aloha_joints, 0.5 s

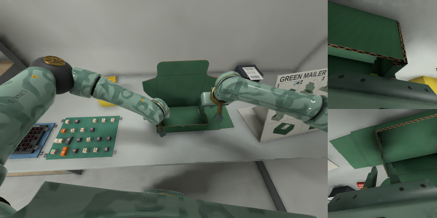R joints 75 40 -85 107 79 -89 87, 516 -155 93, 35 5 -93, -17 99 -1, 30. L joints 88 17 -120 102 66 -83 139, 485 79 21, 48 8 -87, -18 98 -1, 10. Torso joints 333. Base. Head 6 54. Camera 140 7 560, 58 6 -81, 11 -99 0
[1.539, 0.303, -2.091, 1.784, 1.153, -1.446, 2.422, 0.09, 1.308, 0.695, -1.489, 1.864, 1.378, -1.561, 1.511, 0.28, 0.333, 0.000, 0.000, 0.000, 0.105, 0.944]

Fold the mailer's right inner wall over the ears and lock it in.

[1.566, 0.476, -2.131, 1.824, 1.049, -1.327, 2.312, 0.07, 1.346, 0.660, -1.478, 1.637, 1.618, -1.608, 1.315, 0.12, 0.333, 0.000, 0.000, 0.000, 0.105, 0.944]
